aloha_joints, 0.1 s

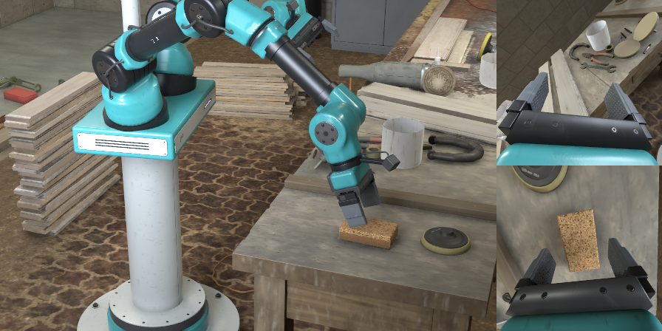R joints 28 45 74 -19 31 -6, 692 -656 64, 38 -8 -92, -21 -98 0, 88. L joints -2 28 139 148 51 -52, 508 46 212, 77 -57 -28, -59 -49 -64, 94. Camera 777 -2198 846, -19 89 -41, 98 21 0
[-0.035, 0.492, 2.419, 2.585, 0.895, -0.912, 1.00, 0.489, 0.792, 1.287, -0.336, 0.537, -0.101, 0.94]

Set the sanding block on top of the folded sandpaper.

[-0.035, 0.492, 2.419, 2.585, 0.894, -0.912, 1.00, 0.479, 0.711, 1.344, -0.332, 0.565, -0.100, 0.94]
